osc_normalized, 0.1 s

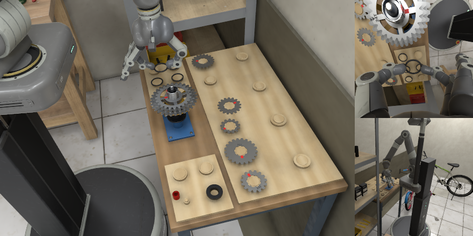R 390 129 946, 1 1 -100, -100 2 -1, 33, tips 0 -30 158, 30 108 170, 0 26 160, -30 108 170. Base. Camera 507 -669 1567, -8 68 -73, 99 0 -11

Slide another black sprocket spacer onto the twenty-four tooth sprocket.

[0.043, -0.139, 0.074, -0.005, 0.001, -0.187, 0.76, 0.000, 0.000, 0.000, 0.000, 0.000, 0.000, 0.000, 0.000, 0.000, 0.000, 0.000, 0.000, 0.000, 0.000, 0.000]
